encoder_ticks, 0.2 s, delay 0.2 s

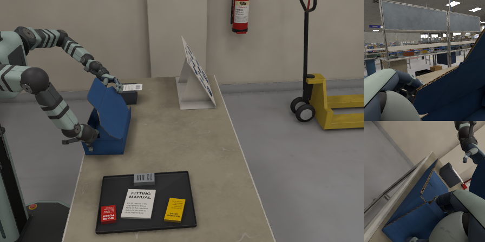R joints 105 26 9 95 -33 -26 -101, 433 -134 37, -1 22 -98, -2 98 22, 31, tips 12 18 103, 18 62 104, 3 63 104, -11 62 101. L joints 41 72 110 115 -1 -6 -66, 477 152 156, 10 -80 -59, -93 13 -34, 50, tips 12 -8 104, 18 -71 105, 3 -71 105, -10 -72 102. Torso joints 826. Base. Camera 864 -1530 975, -3 86 -50, 100 2 -1
3248,2348,2155,3131,1676,1751,895,31,12,18,103,18,62,104,3,63,104,-11,62,101,2518,2872,3303,3352,2042,1984,1295,50,12,-8,104,18,-71,105,3,-71,105,-10,-72,102,826,0,0,2048

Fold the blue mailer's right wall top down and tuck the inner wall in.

3306,2229,2140,3183,1802,1850,948,17,17,55,87,17,41,98,3,55,101,-11,57,101,2518,2869,3303,3347,2043,1982,1295,50,13,-8,104,18,-71,105,3,-71,105,-10,-71,102,827,0,0,2048
